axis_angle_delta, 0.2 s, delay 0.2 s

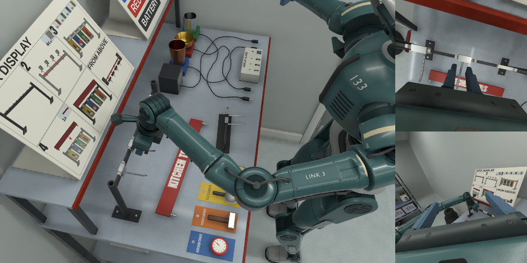R 368 -78 570, 64 76 -7, 76 -64 0, 110. L 659 169 188, 32 -2 -95, -5 -100 0, 22. Base. Camera 419 626 954, 9 -57 -81, -99 -16 0

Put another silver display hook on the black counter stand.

right position: 0.0 0.0 0.0
left position: -2.6 -1.1 2.1
